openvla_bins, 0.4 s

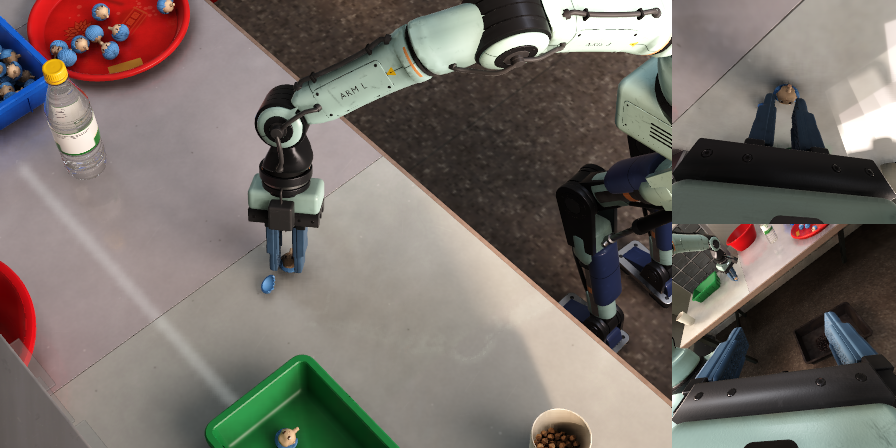R 408 -659 1742, -75 66 8, -39 -52 76, 94. L -67 49 1544, -1 83 56, 99 9 -12, 23. Camera 1333, -3 -56 -83

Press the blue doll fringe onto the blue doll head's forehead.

128 128 128 128 128 128 255 119 124 110 128 128 128 173
